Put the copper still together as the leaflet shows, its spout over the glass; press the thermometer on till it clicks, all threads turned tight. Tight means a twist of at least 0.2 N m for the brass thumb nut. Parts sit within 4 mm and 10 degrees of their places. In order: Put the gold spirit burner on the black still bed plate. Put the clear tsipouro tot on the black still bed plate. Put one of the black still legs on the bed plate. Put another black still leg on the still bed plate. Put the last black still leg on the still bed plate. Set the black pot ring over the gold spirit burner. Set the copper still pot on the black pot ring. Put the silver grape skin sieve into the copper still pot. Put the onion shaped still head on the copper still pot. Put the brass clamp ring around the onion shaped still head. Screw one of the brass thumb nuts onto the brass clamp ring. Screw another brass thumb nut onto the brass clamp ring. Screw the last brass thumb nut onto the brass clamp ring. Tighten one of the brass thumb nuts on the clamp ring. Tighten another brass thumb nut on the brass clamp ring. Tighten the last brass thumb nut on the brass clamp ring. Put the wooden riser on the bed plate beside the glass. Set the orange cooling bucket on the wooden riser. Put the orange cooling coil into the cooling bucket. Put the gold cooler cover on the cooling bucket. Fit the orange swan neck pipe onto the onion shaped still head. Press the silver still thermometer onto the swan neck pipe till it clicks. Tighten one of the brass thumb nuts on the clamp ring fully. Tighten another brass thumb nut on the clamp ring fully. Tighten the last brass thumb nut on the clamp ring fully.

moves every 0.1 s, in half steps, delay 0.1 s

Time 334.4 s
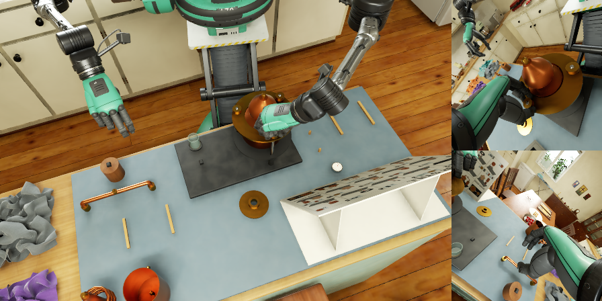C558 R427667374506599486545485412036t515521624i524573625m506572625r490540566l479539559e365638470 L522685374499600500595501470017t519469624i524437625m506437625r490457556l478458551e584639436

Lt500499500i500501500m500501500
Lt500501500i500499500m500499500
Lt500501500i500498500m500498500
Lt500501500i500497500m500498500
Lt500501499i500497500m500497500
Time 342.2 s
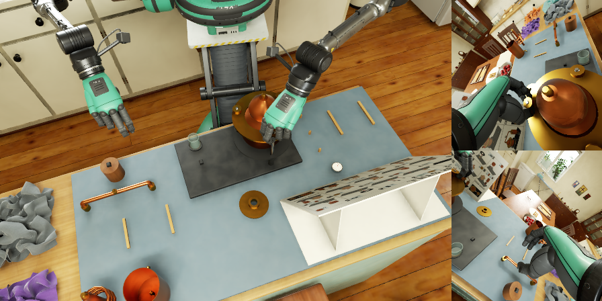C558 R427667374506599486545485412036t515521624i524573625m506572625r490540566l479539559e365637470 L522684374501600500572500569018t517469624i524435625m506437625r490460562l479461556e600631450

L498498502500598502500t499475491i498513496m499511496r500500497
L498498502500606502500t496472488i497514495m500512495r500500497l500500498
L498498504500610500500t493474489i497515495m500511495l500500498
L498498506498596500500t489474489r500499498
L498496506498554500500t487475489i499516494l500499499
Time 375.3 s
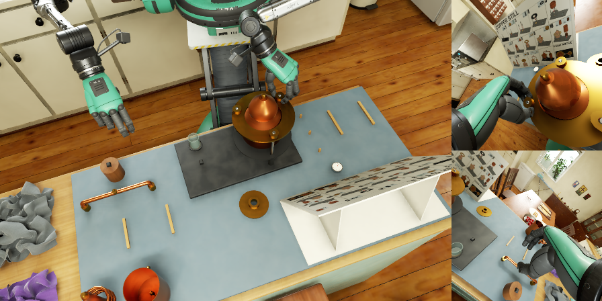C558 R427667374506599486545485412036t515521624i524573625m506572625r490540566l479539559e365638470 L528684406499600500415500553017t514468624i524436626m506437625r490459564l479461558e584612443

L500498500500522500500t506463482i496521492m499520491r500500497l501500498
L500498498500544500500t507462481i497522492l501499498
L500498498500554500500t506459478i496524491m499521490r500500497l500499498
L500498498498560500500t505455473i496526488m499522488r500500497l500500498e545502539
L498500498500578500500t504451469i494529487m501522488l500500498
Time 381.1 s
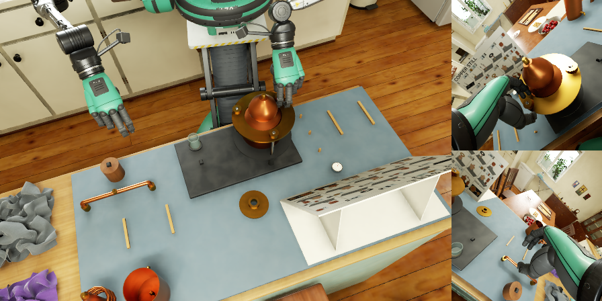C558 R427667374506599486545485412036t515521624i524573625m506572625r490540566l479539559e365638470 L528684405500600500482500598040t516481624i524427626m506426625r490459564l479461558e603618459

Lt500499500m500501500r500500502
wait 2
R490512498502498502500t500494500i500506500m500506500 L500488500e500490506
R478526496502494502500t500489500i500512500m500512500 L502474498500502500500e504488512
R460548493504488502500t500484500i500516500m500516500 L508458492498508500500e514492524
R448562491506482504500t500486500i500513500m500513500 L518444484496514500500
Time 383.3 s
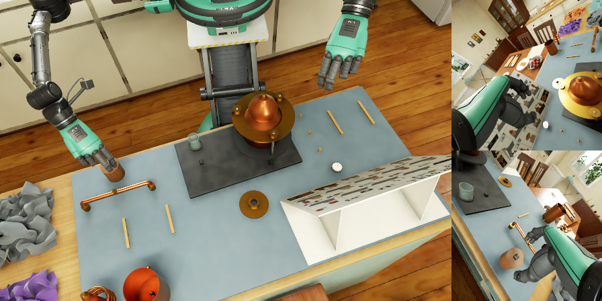C558 R400699369500600499569499428074t515502624i524591625m506591625r490540566l479539559e366641467 L552646385494599487539514591038t516480624i524427626m506427625r491460566l479461559e614623478

hold
R500510500500496500500e500494496
R500522500500492500500e500494492
R500538500500492500500
R500554500500492500500
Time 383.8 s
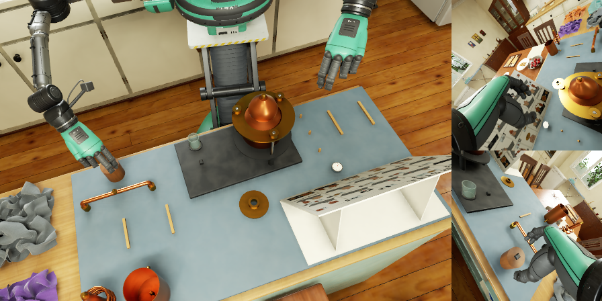C558 R400702369500600499572499430074t515502624i524591625m506591625r490540566l479539559e366640466 L552646385495599487538514591038t516480624i524427626m506427625r491460566l479461559e614623478

R500554500500494500500
R500548502
R500532502
R500516500
hold
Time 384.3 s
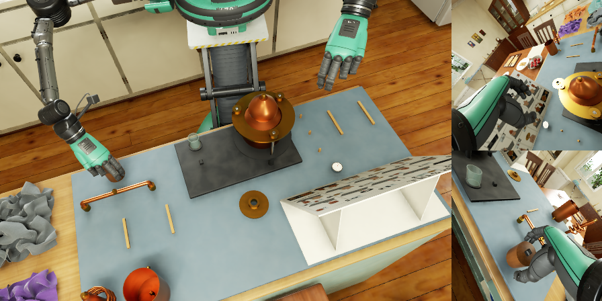C558 R400714369500600499574499433074t515502624i524591625m506591625r490540566l479539559e367641463 L552646385495599487538514591038t516480624i524427626m506427625r491460566l479461559e614623478

hold
R500500500
hold
Rt500503500i500497500m500497500
Rt500505500i500495500m500495500
Rt500505500i500495500m500495500
Rt500505500i500495500m500495500
Rt500505500i500495500m500495500
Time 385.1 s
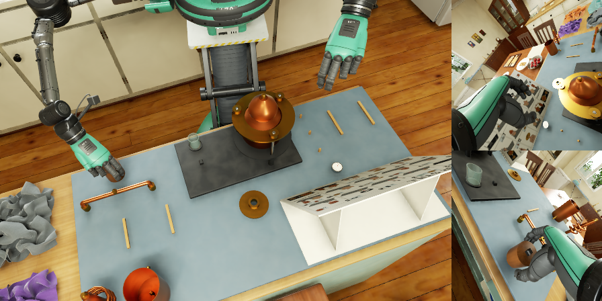C558 R400715369500600499574499433066t515506624i524587625m506587625r490540566l479539559e367642462 L552646385495599487538514591038t516480624i524427626m506427625r491460566l479461559e614623478

Ri500495500m500495500
Rt500504500i500495500m500495500
Rt500504500i500495500m500495500
Rt500504500i500495500m500495500
Rt500504500i500501500m500495500
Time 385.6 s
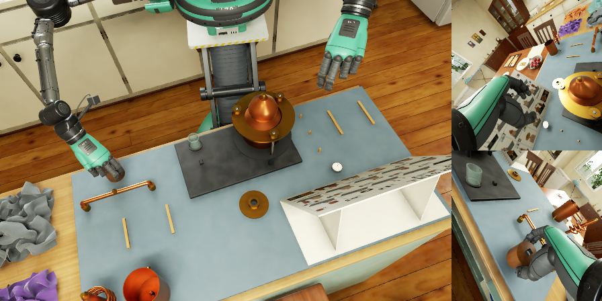C558 R400715369500600499574499433052t515512624i524580625m506580625r490540566l479539559e367642462 L552646385495599487538514591038t516480624i524427626m506427625r491460566l479461559e614623478

Rt500506500i499497500m500498500
Rt501520497i499490499m500492498r500500497l500500498
Rt502533492i498484497m500486495
Rt503536491i498482497m499483495r500500497l501500497
Rt503537490i498480496m499481494r500500497
Rl501500498
Rm500482495r500500497l500500498
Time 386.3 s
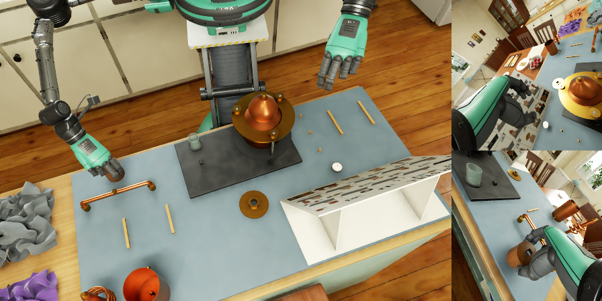C558 R400715369500600499574499433047t515515624i523578625m506577625r491540563l479539557e367642462 L551646385495599487538514591038t516480624i524427626m506427625r491460566l479461559e614623478

Rr500500497l500500498
hold
R500498500r500501497l500501498
R500492500
R502484500
R514474502r499501499l500501498
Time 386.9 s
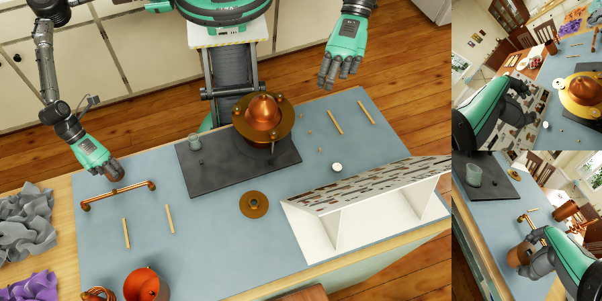C558 R400714369500600499574499433047t514515624i524578625m506577625r491541558l479540553e367642463 L552646385495599487538514591038t516480624i524427626m506427625r491460566l479461559e614623478

R530468505
R556472505
R578478506r500501499l500501499
R594484508 L502500500
R602488510
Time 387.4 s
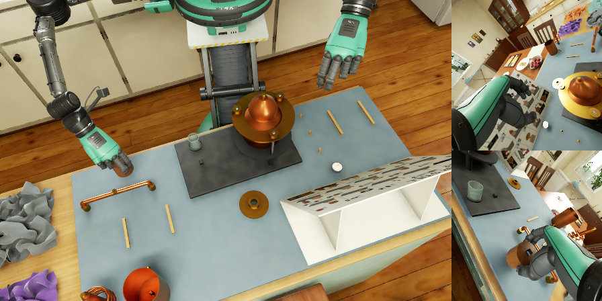C558 R412708370500600499574499433047t514515624i524578625m506577625r490542557l478541551e367640462 L551646385495599487538514591038t516480624i524427626m506427625r491460566l479461559e614623478

R604490510500498498500e515482464
R604490510e519478460
R604488510e525480454
R604490510e531476453
R604488508
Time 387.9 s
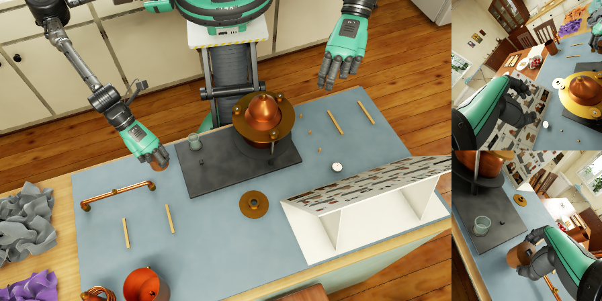C558 R440705373500600499575499434047t514515624i524578625m506577625r490542556l478542551e372636453 L552646385495599487538514591038t516480624i524427626m506427625r491460566l479461559e614623478

R600492510500498500500
R588498510
R570504507
R544508505
R522508502
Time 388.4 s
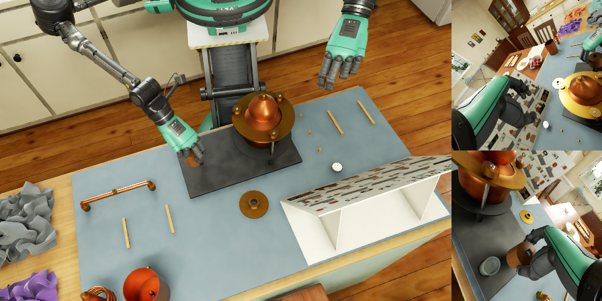C558 R466704375500600499575499434047t514515624i524578625m506577625r490542556l478542551e382631440 L552646385495599487538514591038t516480624i524427626m506427625r491460566l479461559e614623478

R508504500
hold
hold
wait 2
R500502500500502500500
R502506500
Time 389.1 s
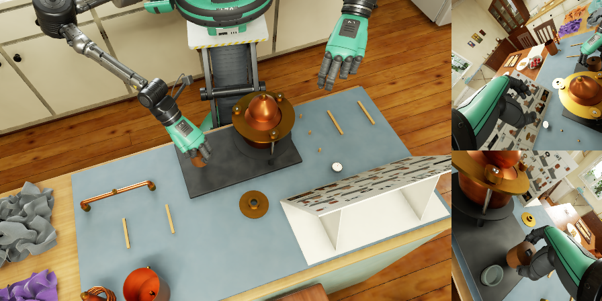C558 R469706375501600499575499434047t514515624i524578625m506577625r490542556l478542551e384631438 L552646385495599487538514591038t516480624i524427626m506427625r491460566l479461559e614623478

R502510502500502500500e502496498
R500512500e504498496
R500512500500502500500e504500496
R500514500
R500514500
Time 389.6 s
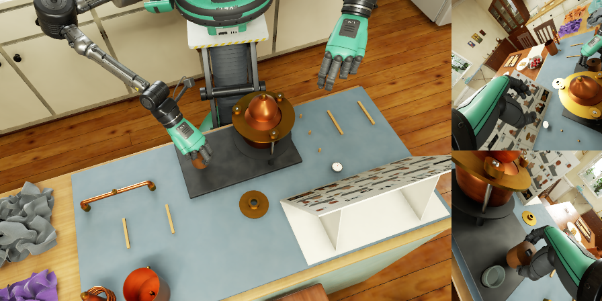C558 R469709375501600499574499433047t514515624i524578625m506577625r490542556l478542551e385631437 L552646385495599487538514591038t516480624i524427626m506427625r491460566l479461559e614623478

R500514500
R500510500
R500506500
hold
hold
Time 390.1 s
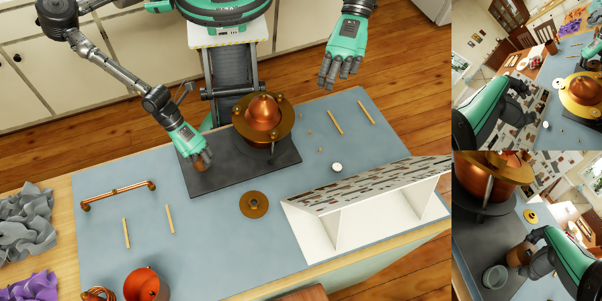C558 R469712375501600499574499433047t514515624i524578625m506577625r490542556l478542551e386632436 L552646385495599487538514591038t516480624i524427626m506427625r491460566l479461559e614623478

R500502502t503528493i499485497m500486496r500501500
Rt501510499i500495500m500495499
Rt500499500i500501500m500501500r500499500
Rt500499500r500499500
Rt500499500i500502500m500502500
Rt500498500i500502500m500502500
Rt500494500i500505500m500505500r500500501l500499501
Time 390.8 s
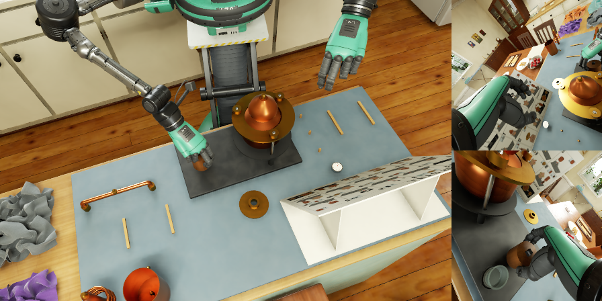C558 R469712375501600499574499433052t514512624i524580625m506579625r490542556l478542550e385632436 L552646385495599487538514591038t516480624i524427626m506427625r491460566l479461559e614623478

Rt501491500i500510500m500510500r500498503l501497503
R500498500t501494500i500507500m500508500r500499506l500499504
Ri500503500m500504500r500499504l501498504
Rr500500503l500499505
Rr500500502
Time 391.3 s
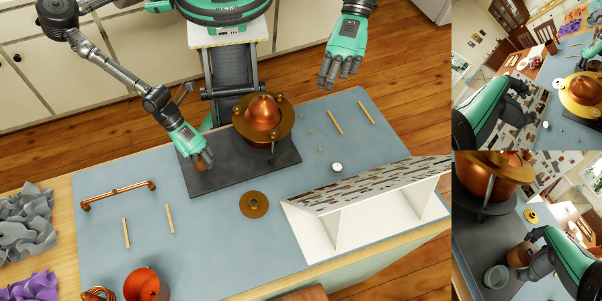C558 R469712375501600499574499433069t515505624i524589626m506588625r490540561l478540554e385632436 L552646385495599487538514591038t516480624i524427626m506427625r491460566l479461559e614623478

Rt500501500r500500502l500500503
Rr500500502
Rr500500502l501500502
R500498500r500500502
R500488500
R500474500r500500501
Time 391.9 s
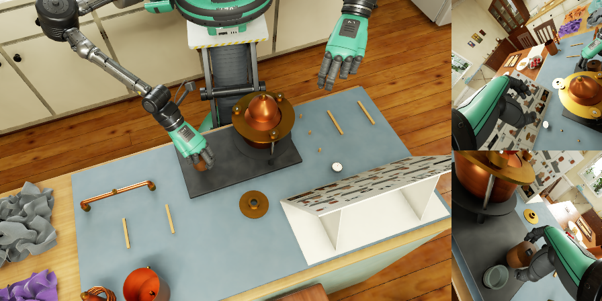C558 R469712375501600499574499433068t515505624i524589626m506588625r490540565l479539560e385632436 L552646385495599487538514591038t516480624i524427626m506427625r491460566l479461559e614623478

R500460500
R500452500
R500456502
R500468502
R500484500e502486502
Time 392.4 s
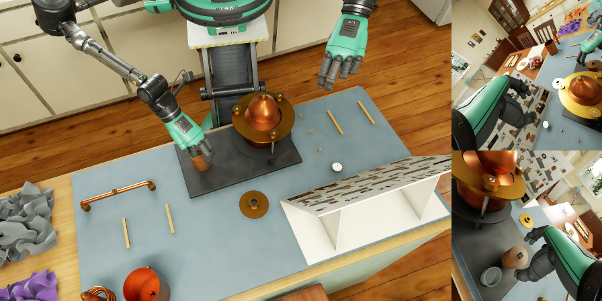C558 R469701375501600499574499433068t515505624i524589626m506588625r490540566l479539560e384630438 L552646385495599487538514591038t516480624i524427626m506427625r491460566l479461559e614623478

Re502492500
hold
R500500500
hold
B502494503
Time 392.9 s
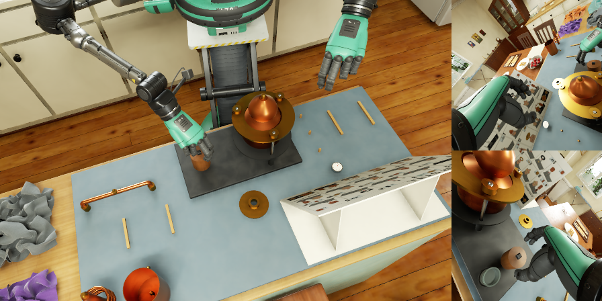C558 R469700375501600499574499433068t515505624i524589626m506588625r490540566l479539560e384628439 L552646385495599487538514591038t516480624i524427626m506427625r491460566l479461559e614623478

B504483508
B507471514
B510460518
B513451522
B515445525
